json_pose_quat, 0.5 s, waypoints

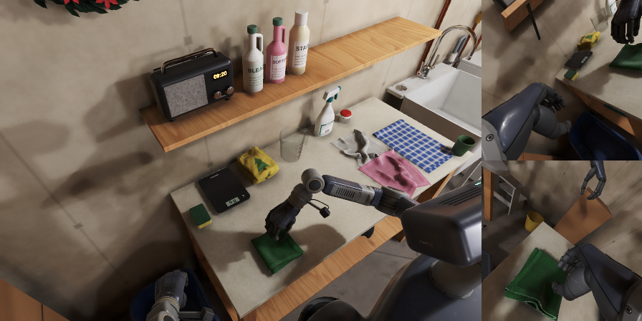R 443 38 109, 0 7 -100, -1 100 7, 30, tips 15 24 124, 21 69 125, 4 69 125, -13 70 122, -28 71 109. L 402 423 203, 16 -8 -98, -90 40 -18, 29, tips 15 -25 124, 21 -68 125, 4 -69 125, -13 -68 122, -27 -71 109. Base. Camera 37 403 1055, 61 -33 -72, -51 -86 -5
{"right": {"position": [0.443, 0.038, 0.109], "rotation": [0.001, 0.006, -0.999, -0.034], "gripper": 0.030, "thumb": [0.015, 0.024, 0.124], "index": [0.021, 0.069, 0.125], "middle": [0.004, 0.069, 0.125], "ring": [-0.013, 0.070, 0.122], "little": [-0.028, 0.071, 0.109]}, "left": {"position": [0.402, 0.423, 0.203], "rotation": [0.047, -0.540, 0.837, -0.078], "gripper": 0.029, "thumb": [0.015, -0.025, 0.124], "index": [0.021, -0.068, 0.125], "middle": [0.004, -0.069, 0.125], "ring": [-0.013, -0.068, 0.122], "little": [-0.027, -0.071, 0.109]}, "base": [0.000, 0.000, 0.000]}

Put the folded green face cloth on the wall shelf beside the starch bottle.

{"right": {"position": [0.443, 0.078, 0.103], "rotation": [0.000, 0.007, -1.000, 0.025], "little": [-0.028, 0.072, 0.109]}, "left": {"position": [0.402, 0.422, 0.203], "rotation": [0.047, -0.541, 0.836, -0.076], "gripper": 0.030, "thumb": [0.014, -0.024, 0.124], "ring": [-0.013, -0.069, 0.122]}}
